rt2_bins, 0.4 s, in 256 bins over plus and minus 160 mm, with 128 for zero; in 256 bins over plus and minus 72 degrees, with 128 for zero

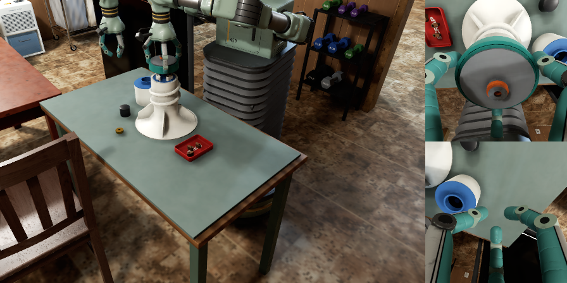R 460 -385 981, -1 0 -100, -20 -98 0, 27, tips 0 -21 147, 18 11 147, -18 11 147. L 478 -114 1021, 0 1 -100, 27 -96 -1, 101, tips 0 60 147, 50 -29 147, -51 -28 147. Base. Camera 1353 663 1550, -67 -43 -61, -56 83 3

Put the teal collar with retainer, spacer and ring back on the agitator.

0 128 128 128 128 128 128 207 128 128 128 128 128 128 128 128 128 128 128 116 128 128 128 100 128 128 128 128 129 128 128 128 128 128 128 128
